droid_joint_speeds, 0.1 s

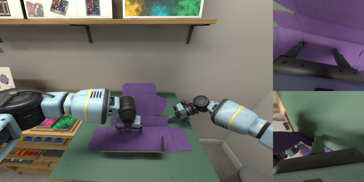R joints 100 42 -84 71 130 -62 9, 595 -167 22, -2 78 -63, 2 -63 -78, 0. L joints 120 20 -104 97 83 -75 80, 511 53 16, 12 0 -99, 1 -100 0, 100. Torso joints 383. Base. Head 2 34. Camera 210 4 485, 83 3 -55, 4 -100 0

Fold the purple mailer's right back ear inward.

[-0.02, 0.37, -0.06, 0.83, -0.38, 0.55, 0.20, 1.00, 0.00, 0.00, 0.00, 0.00, 0.00, 0.00, 0.00, 0.09, 0.000, 0.000, 0.000, 0.00, 0.00, 0.00]
